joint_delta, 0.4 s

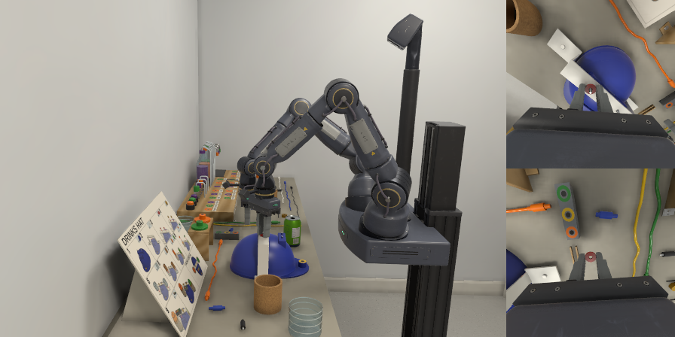R joints -6 54 5 85 -33 49 33, 532 -115 67, -1 0 -100, 0 -100 0, 20. L joints -21 35 -25 103 -10 45 47, 461 208 142, 0 1 -100, 64 -77 -1, 21. Torso joints 530. Base. Camera 439 1536 648, 4 -98 -22, -100 -5 2

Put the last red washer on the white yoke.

R500500500500500500500497 L502505501501501494499498 B500500500
